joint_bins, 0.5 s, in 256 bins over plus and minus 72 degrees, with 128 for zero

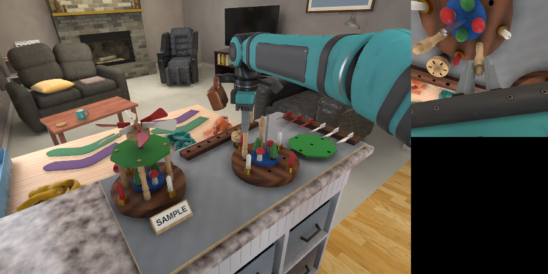R joints 29 -2 95 0 87 -58, 564 -274 1028, 0 0 -100, -50 87 0, 17. Camera 177 256 1350, 64 -60 -48, -70 -71 -5

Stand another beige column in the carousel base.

128 128 130 128 126 128 22
